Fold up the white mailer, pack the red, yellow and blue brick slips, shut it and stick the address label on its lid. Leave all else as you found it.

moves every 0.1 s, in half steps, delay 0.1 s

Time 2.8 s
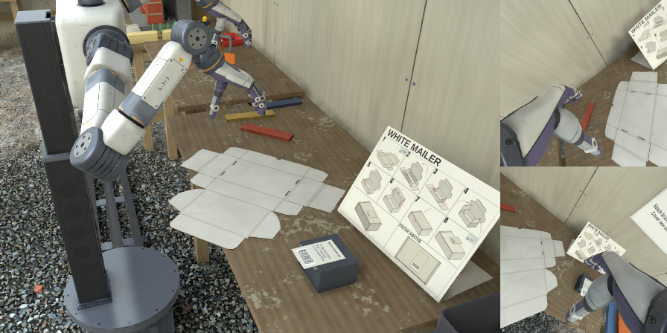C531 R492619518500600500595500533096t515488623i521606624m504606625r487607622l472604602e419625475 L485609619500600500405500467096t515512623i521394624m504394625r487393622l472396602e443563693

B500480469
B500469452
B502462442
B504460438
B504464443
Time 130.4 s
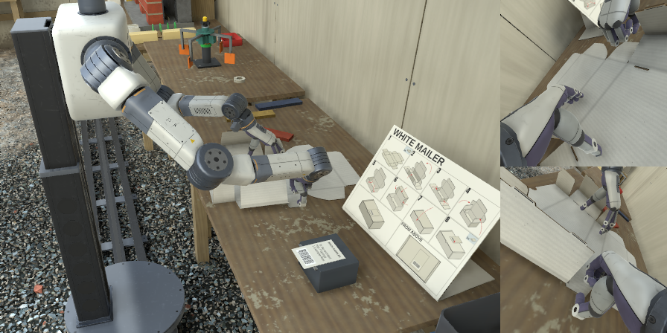C531 R538715559500600500479500598007t516517607i520535572m506544574r490540566l479539560e476649502 L513710612500600500401500514096t515512623i521394624m504394626r488393622l472396602e418673657

R502518504 L500536500
R499508510 L500524500
R496508518 L500518502
R497508524
R495508528 L500516502
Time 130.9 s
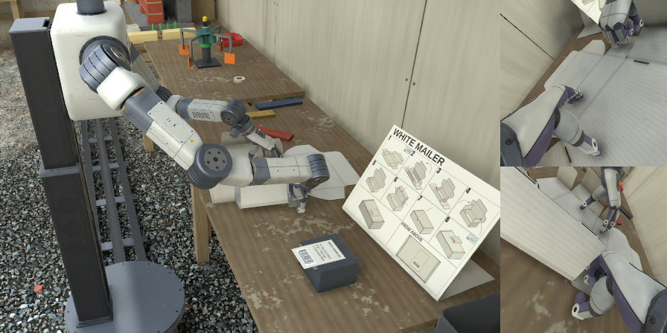C531 R538719560501600500480500598007t516517606i520535572m506544574r490540566l479539560e476651505 L513714612502600500401502514096t515512623i521394624m503394625r488393622l472396602e417674657

Lm501498500
R496506516 Lm501498501
R496498516
R496486518
R498474518 Lm502497501
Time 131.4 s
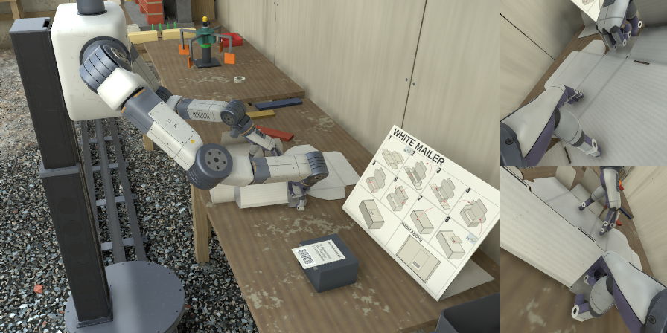C531 R537719562501600499480501598010t516514607i520535572m506544574r490540566l479539560e476651506 L514714612503600500401503514096t514513623i521394624m503395625r488393622l472396602e417674657

R498466520
R497460524 Lt502499500
R494456530 Lm503497500
R493452541 Lt503498501
R490454553
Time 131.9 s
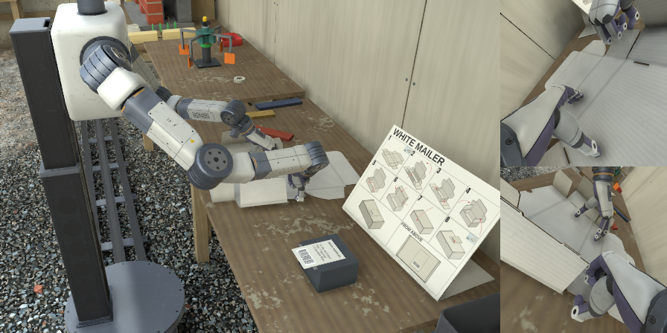C531 R536711565500600499480501598011t517513608i520535572m506544574r490540566l479539560e476650503 L514714613503600500401503513096t514513622i521394624m503394625r488393622l472396602e416674657

R486464565e512492516
R483476573
R483496578 L500516500499502506500m502500501
R483516577 Lt503499500m502501501
R486534571 Lm501502501
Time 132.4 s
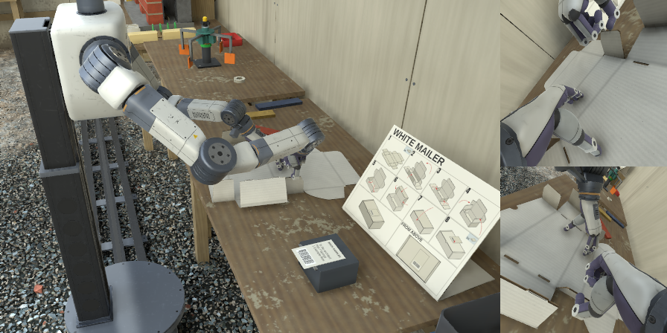C531 R533701579501600499480501598007t516517606i520535572m506544574r490540566l479539560e479648507 L513714613502600500401502514096t515512623i521394624m505391625r488393622l472396602e417674657

R489548559
R492556547
R494558537 Lm500502501
R495550526 Lm500502502
R498544516 Lt501497501
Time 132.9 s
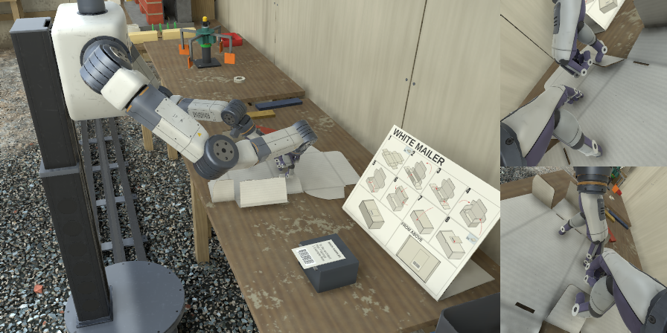C531 R530711593500600500480500598007t516517606i520535572m506544574r490540566l479539560e478652519 L514714613503600500401503514096t516513622i521394624m504393625r488393622l472396602e417674657

R499528508 Lt501496501m501502502
R502514504 Lt501496501m501503501
hold
R502504500 Lt501497500
L498516500
hold
Lm500504501
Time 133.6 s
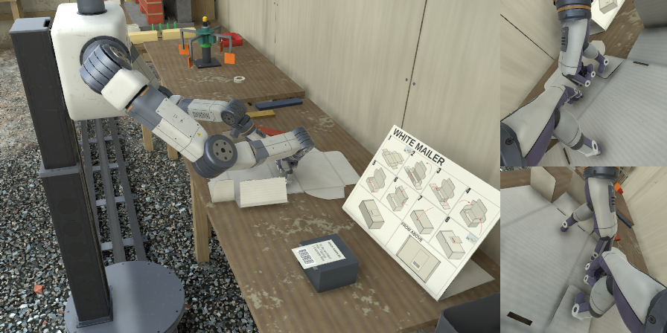C531 R530716596500600500480500598007t516517607i520535572m506544574r490540566l479539560e478653522 L514714612503600500401503514096t516510623i521394624m504392625r488393622l472396602e417674657

Lt500498500
Lt500498501
hold
Lm501505502
Lt500498500
hold
hold
Lt499498501
hold
Lm501505502
Lt499498500
hold
Lt499497500m502505501
Lt500497501
hold
Lm501506501
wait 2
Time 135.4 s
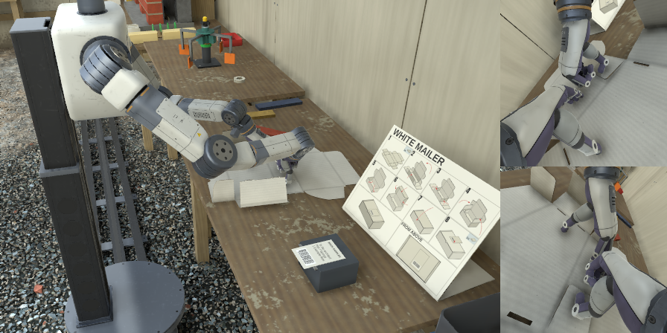C531 R530716595500600500480500598007t516517607i520535572m506544574r490540566l479539560e478653522 L514714612502600500401502514096t516510623i521394624m504393625r488393622l472396602e417674657

hold
hold
Lt499498500
hold
hold
hold
Lm502507502
hold
hold
hold
Lm501507502
hold
hold
hold
hold
hold
hold
hold
hold
hold
hold
hold
hold
hold
Lm501508501
hold
hold
hold
hold
hold
Lm501508502
hold
hold
hold
hold
Lm502508502
hold
hold
hold
hold
hold
Lm501508502
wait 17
R503478494 L496510502
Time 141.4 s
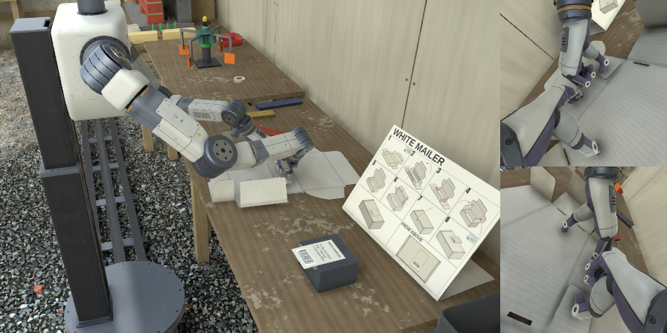C531 R530716595500600500480500598007t516517607i520535572m506544574r490540566l479539560e478653522 L514714612503600500401503514096t515510623i521394624m504394625r488393622l472396602e417674657

R505452489 L496504502
R509438473 L496498500
R511444459 L496494500t500502500
R513456445 L496490500t500504500
R513464439 L500486500m500501500
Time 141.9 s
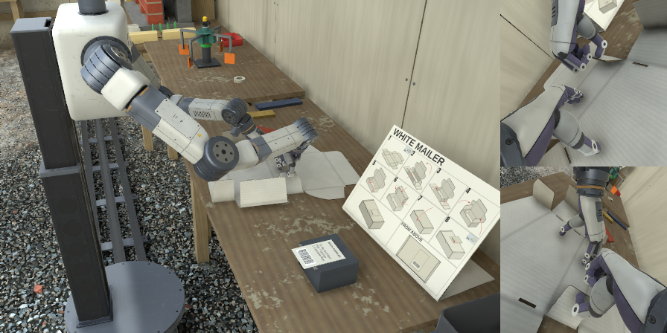C531 R531705590500600500480500598007t516517607i520535572m506544574r490540566l479539560e478651515 L513713612501600500401501514096t515510623i521394624m505400627r488393622l472396602e417674657

R514472435e502480452 L502484500m499495499
R514474437 L500484500m499493498
R513480445 L500486500
R509484459 L500490500
R505492476
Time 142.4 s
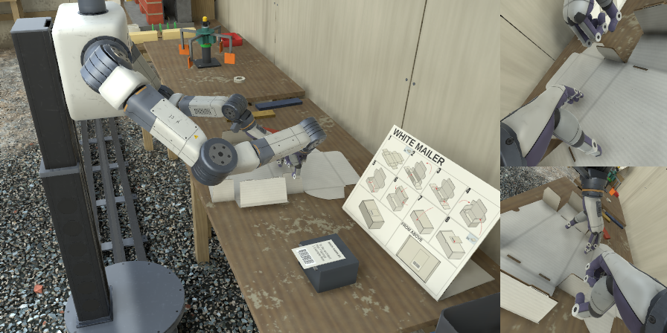C531 R534699576500600500480500598007t516517607i520535572m506544574r490540566l479539560e478647504 L513710612500600500401500514096t515512623i521394624m504395625r488393622l472396602e418673657

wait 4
L500500500
hold
Rt500500501i500499505m500500501
Rt501496508i500503527m500501511r500499505l500500501
Rt503486515i501528549m499512532r499501524l501498514
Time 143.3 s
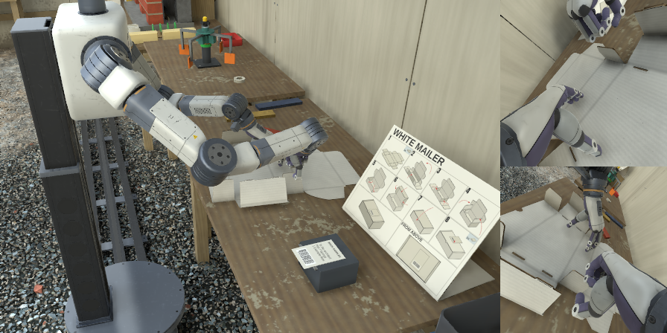C531 R535698573500600500480500598007t516517607i520534576m506543575r490540566l479539560e478646503 L513709612500600500401500514096t515512623i521394624m504394625r488393622l472396602e418673657

Rt502477515i501562545m498541546r497526550l499510538
Rt498476508i501565522m499554537r498558549l493542546
Rt498486502m499543516r499558528l492561527
Rt497494499i500516496m500523501r500540504l495549504
Rm500512499r500518498l499526493
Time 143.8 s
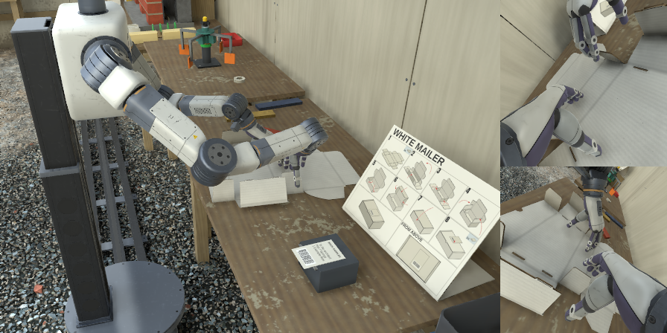C531 R535698573500600500480500598096t516489623i521603625m504597626r488595624l472588609e478646503 L513709612500600500401500514096t515512623i521394624m504394625r488393622l472396602e418673657

Rl500510495
Rt500499500l500505497
hold
R500500498
R501500494 L500500496 B500500502
